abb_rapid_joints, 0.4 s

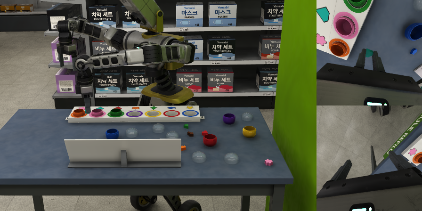R joints 142 77 -125 122 -73 98 -135, 330 -330 173, 0 0 -100, 4 100 0, 110. L joints 103 13 -106 73 106 -82 23, 512 45 93, 0 1 -100, 55 83 1, 20. Torso joints 372. Base. Camera 1517 1392 779, -68 -63 -38, -67 74 -2
T_ROB_R: MoveAbsJ [142.4,77.4,-124.8,122.2,-72.7,98.5,-134.7], vmax, fine, tool0;
T_ROB_R: g_MoveTo 110.0;
T_ROB_L: MoveAbsJ [103.3,13.2,-106.3,72.7,106.1,-81.8,22.8], vmax, fine, tool0;
T_ROB_L: g_MoveTo 20.4;
Set_torso [371.8];
Set_base [0.0,0.0,0.0];

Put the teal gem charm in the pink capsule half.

T_ROB_L: MoveAbsJ [105.6,13.7,-106.8,83.3,106.9,-79.1,49.0], vmax, fine, tool0;
T_ROB_L: g_MoveTo 16.5;
Set_base [-0.1,0.0,0.0];
